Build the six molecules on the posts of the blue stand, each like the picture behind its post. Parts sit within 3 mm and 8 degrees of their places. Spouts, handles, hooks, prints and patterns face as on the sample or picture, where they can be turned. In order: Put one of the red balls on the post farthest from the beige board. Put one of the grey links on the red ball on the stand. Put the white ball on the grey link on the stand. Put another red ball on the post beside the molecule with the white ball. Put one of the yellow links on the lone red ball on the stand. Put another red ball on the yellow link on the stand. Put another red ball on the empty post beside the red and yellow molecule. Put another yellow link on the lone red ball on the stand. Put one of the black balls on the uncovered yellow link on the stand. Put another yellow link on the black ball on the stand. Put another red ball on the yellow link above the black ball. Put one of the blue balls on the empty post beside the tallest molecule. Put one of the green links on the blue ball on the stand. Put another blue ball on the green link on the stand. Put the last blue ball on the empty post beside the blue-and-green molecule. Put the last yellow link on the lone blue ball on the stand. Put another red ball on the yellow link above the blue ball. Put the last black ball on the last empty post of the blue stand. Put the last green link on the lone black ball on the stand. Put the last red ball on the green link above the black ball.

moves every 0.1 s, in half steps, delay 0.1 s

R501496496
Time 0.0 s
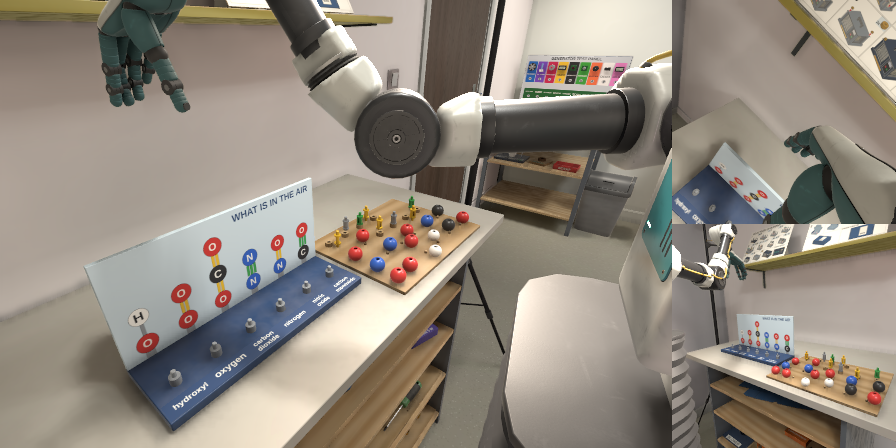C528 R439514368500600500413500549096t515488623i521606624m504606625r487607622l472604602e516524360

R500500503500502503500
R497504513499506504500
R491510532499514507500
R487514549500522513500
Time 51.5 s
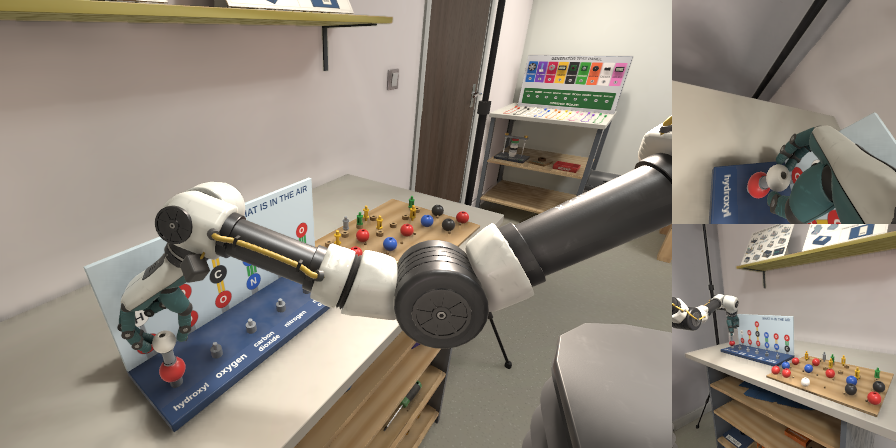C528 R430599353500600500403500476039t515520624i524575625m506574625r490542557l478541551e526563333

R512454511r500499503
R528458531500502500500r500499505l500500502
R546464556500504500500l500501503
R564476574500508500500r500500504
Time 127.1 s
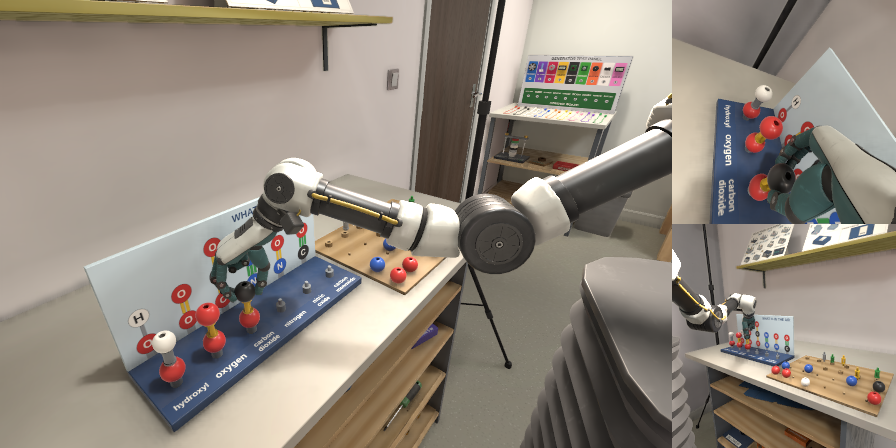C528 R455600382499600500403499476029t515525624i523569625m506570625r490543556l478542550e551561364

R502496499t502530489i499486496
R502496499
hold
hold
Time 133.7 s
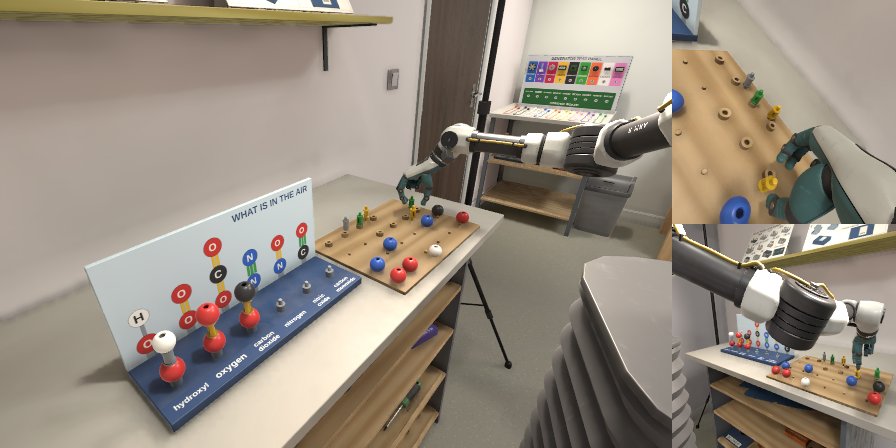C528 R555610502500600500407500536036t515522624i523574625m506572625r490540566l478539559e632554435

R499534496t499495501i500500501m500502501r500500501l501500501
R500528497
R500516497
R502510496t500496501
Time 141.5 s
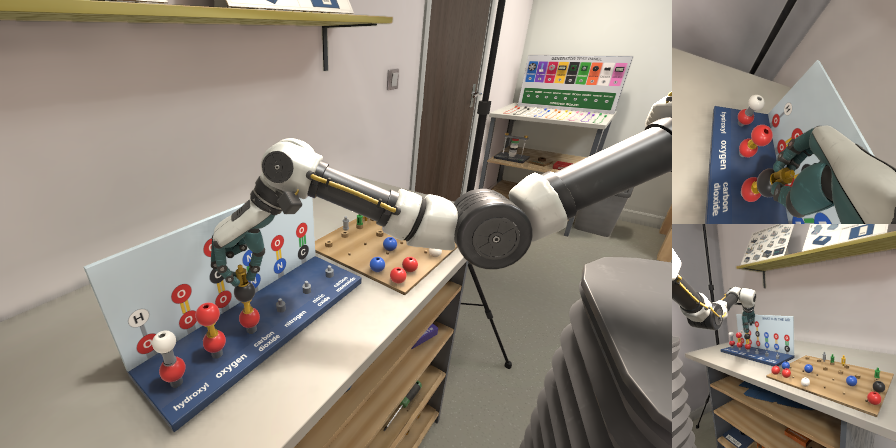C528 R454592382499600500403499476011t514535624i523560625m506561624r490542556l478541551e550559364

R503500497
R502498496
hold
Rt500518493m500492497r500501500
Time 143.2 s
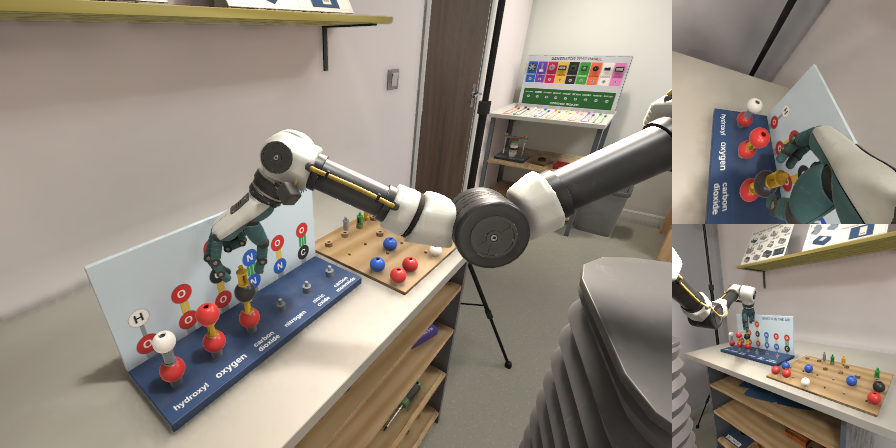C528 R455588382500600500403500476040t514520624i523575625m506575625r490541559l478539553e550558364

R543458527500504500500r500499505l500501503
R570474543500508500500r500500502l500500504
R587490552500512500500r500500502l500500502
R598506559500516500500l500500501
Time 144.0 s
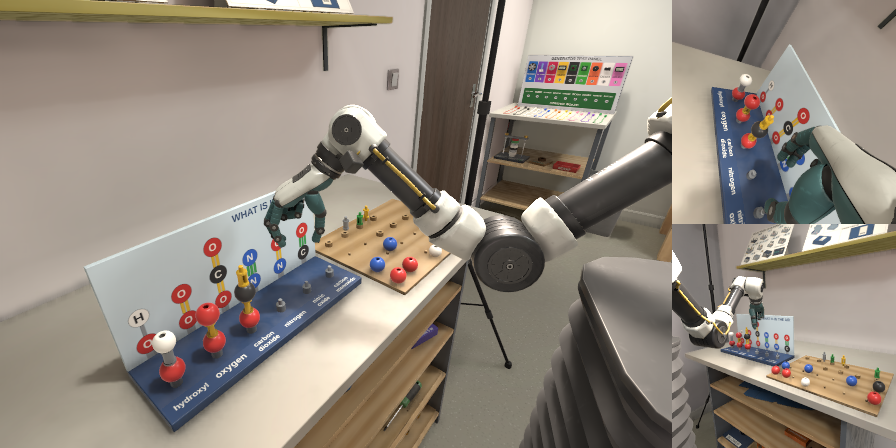C528 R481582399499600500400499490048t515515624i523578625m506578625r490540566l479539560e563575370

R597536557500524500500
R597536557500524500500
R596536556500524500500
R594536557502524499500
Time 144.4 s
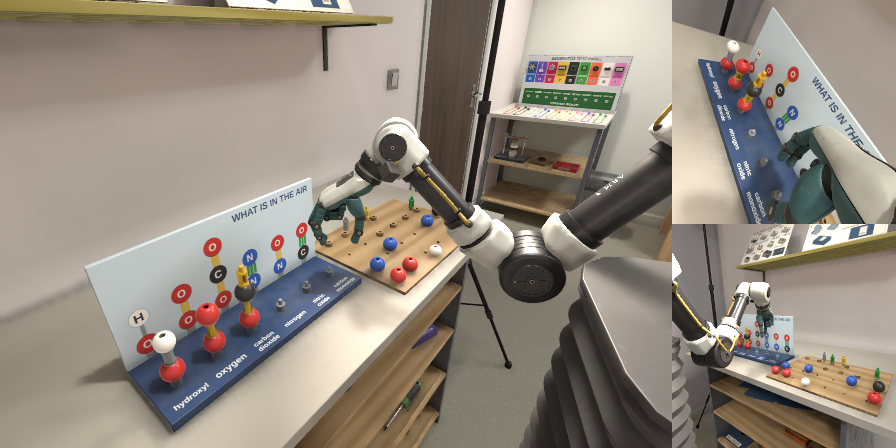C528 R497588409499600500400499505048t515515624i523578625m506578625r490540566l479539560e580586378

R594536557500524497500
R595538559500522500500
R595538559500518500500
R592536554500516500500
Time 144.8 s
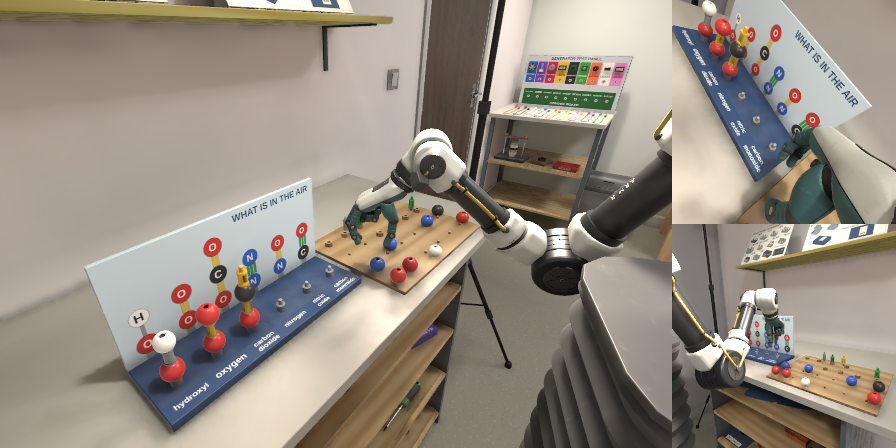C528 R518597422500600500403500523048t515515624i523578625m506578625r490540566l479539560e603591391

R586534548500512500500
R573530535500508500500
R557528525
R540522514500502500500
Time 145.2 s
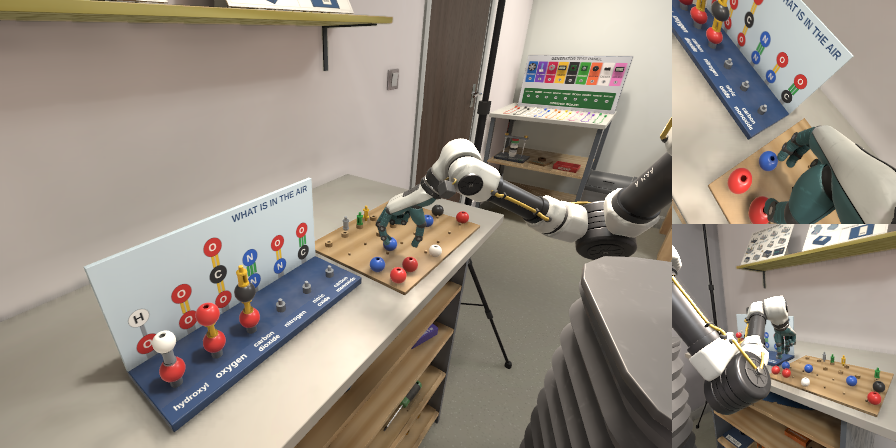C528 R535604432500600500405500531048t515515624i523578625m506578625r490540566l479539560e631584408

R526516507
R513508500
hold
hold
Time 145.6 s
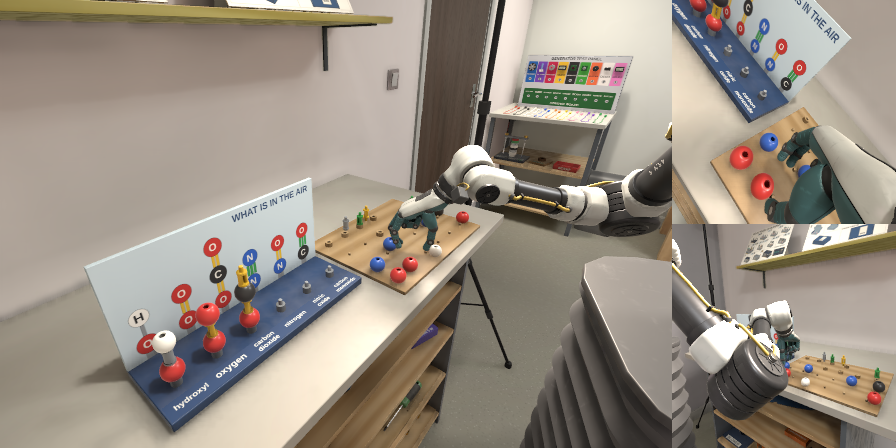C528 R541608434500600500405500532048t515515624i523578625m506578625r490540566l479539560e642577414

hold
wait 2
R497498500
R496498501
hold
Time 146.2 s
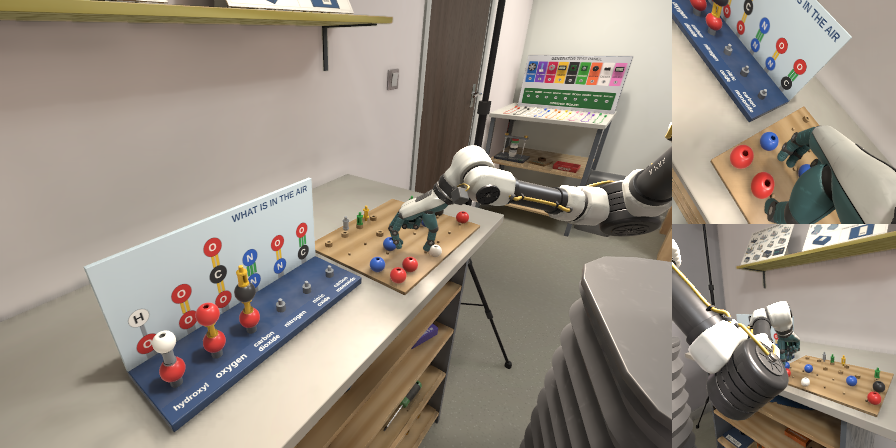C528 R541608434500600500405500532048t515515624i523578625m506578625r490540566l479539560e642577414

hold
hold
R499512496
R499528496
R499542496
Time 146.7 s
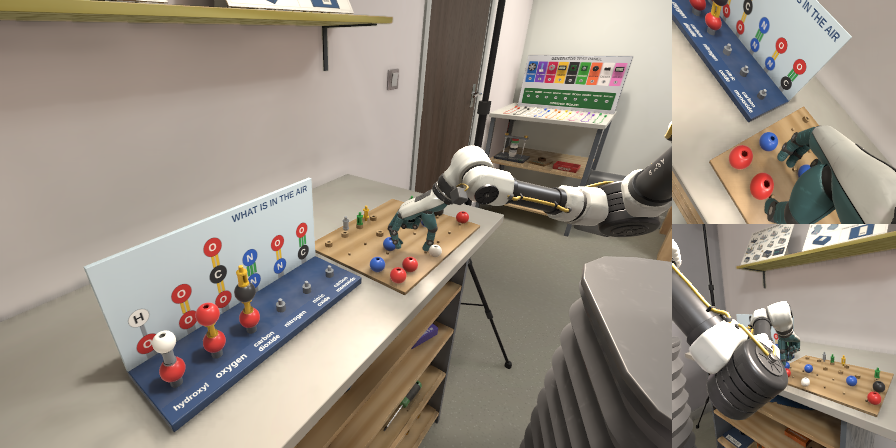C528 R541608435500600500405500532048t515515624i523578625m506578625r490540566l479539560e641578413

R499544498
R499542498
R499534498
R499522498
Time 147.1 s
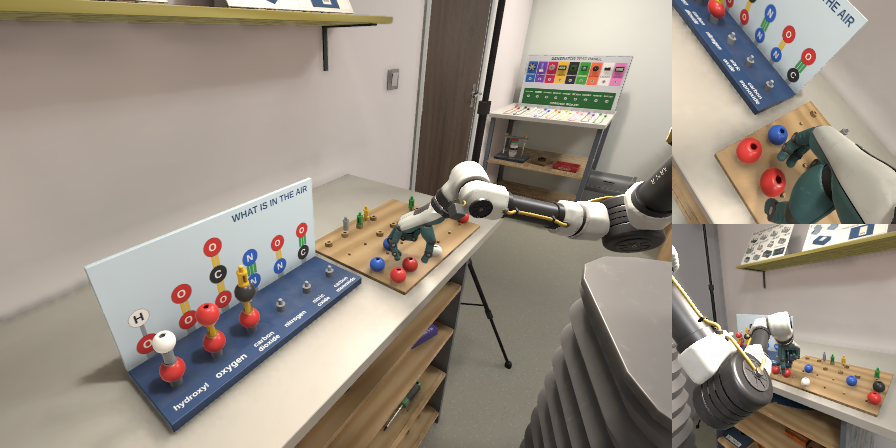C528 R541617434500600500405500532048t515515624i523578625m506578625r490540566l479539560e640583407

R500514497
hold
hold
R499498498
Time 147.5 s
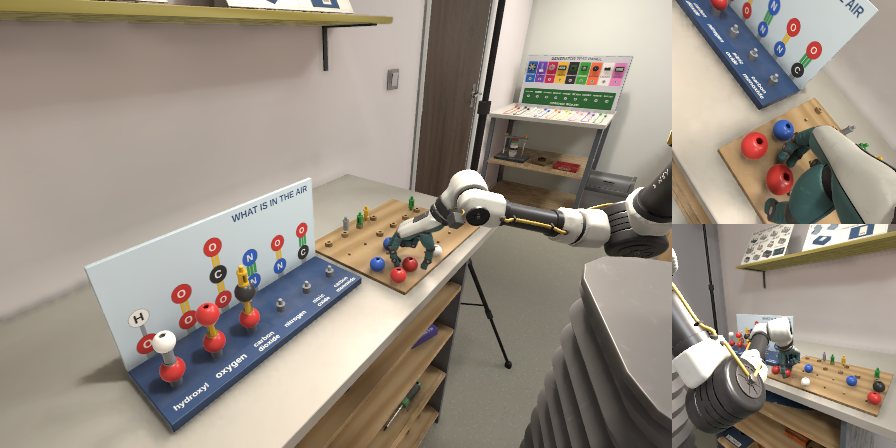C528 R541621434500600500405500532048t515515624i523578625m506578625r490540566l479539560e640584405

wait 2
Rt500512500i500489500m501489500
hold
Rt500511500i500489500m500489500
Rt501506499i500499499m500499499l500500499
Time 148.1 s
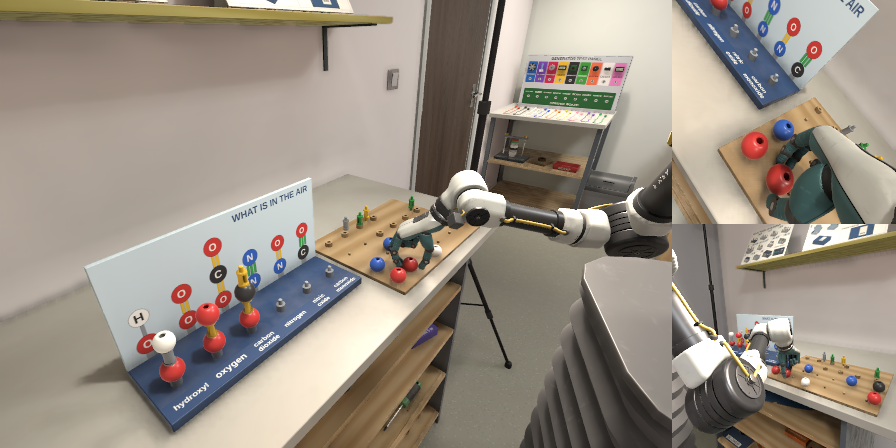C528 R541621434500600500405500532034t515522624i523570625m507571625r490540566l479539560e640584405

Rt502519495i499495498m499494497r500500497l500500497
Rt503530490i498489496m499489495
R499492498i498487496m499487495r500500497
R499478498t502528490i499484496m500484494r500500497l501501498
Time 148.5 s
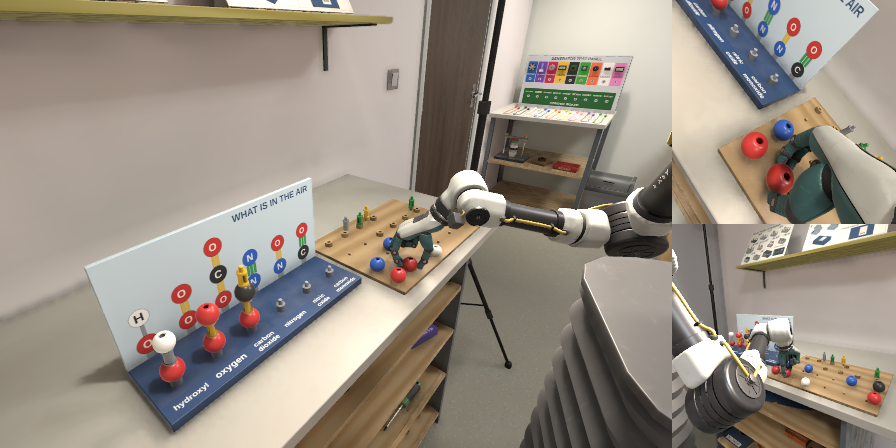C528 R541621434500600500405500532031t515525624i523570625m506571625r490540564l479539557e640584405

R493462495i499484496l501501498
R485452492m500484495r500500497l501501498
R467446478499498498500i498486496m499485495r500500497l500500498
R442444465499494498500
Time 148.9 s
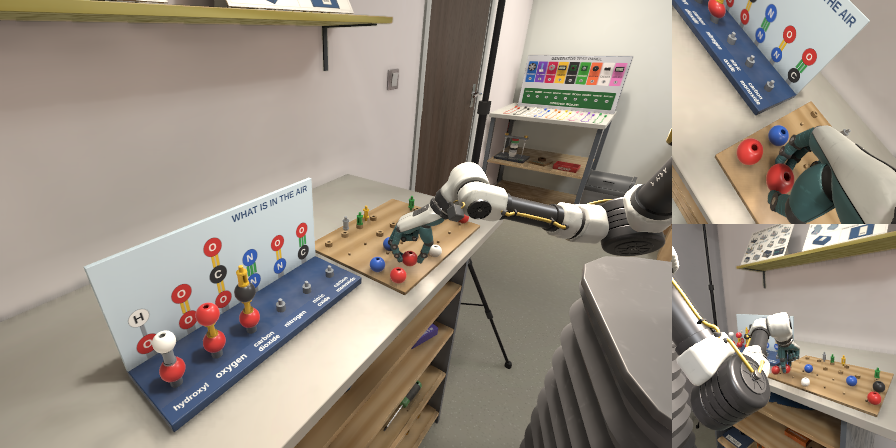C528 R540617434500600500405500532030t515525624i524569625m507570624r490540561l479540555e639583407

R419444453500488500500t503529490r500501497l500500498
R406446446502484499500
R401450440502480499500
R398452437500478500500r500501498l500501498
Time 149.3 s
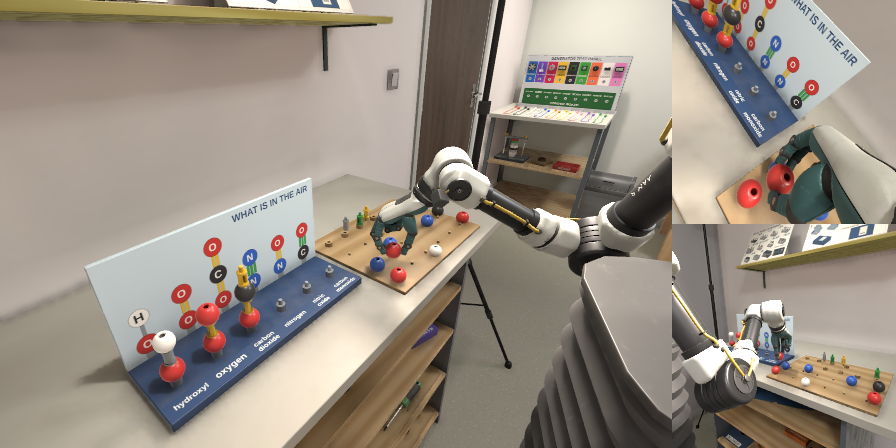C528 R526605426500600500403500525030t515525624i524569625m506570625r490541558l479540553e617591396

R398454437500476500500
R399454438500476500500
R398456437500474500500r499502499
R401458437501474502500
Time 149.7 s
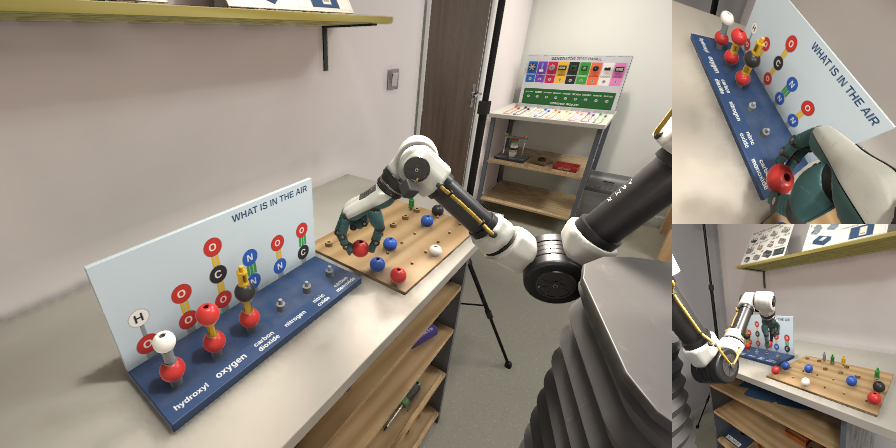C528 R506597414501600500401501510030t515525624i524569625m506570625r490542556l478541551e589590382

R399458435501474502500
R401458434501476502500
R400456435500478500500
R400458435500478500500
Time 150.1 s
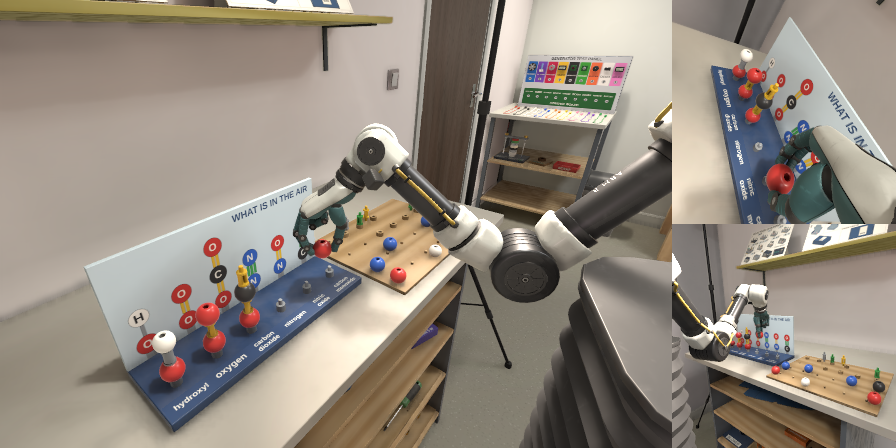C528 R487589403501600500400501493030t515525624i524569625m506570625r490543555l478541551e569580372

R402460436498480501500
R405462436500484503500
R414466444500488503500
R426472452
